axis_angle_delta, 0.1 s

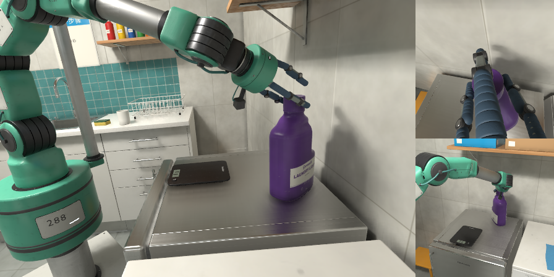R 801 520 287, 30 82 -49, 90 -7 43, 66. Camera 1061 -97 381, -68 67 -30, 72 69 -9

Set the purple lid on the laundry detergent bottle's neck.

position: 0.3 0.0 -1.2; rotation: -0.07 0.01 -1.00 10.0; gripper: 5.7
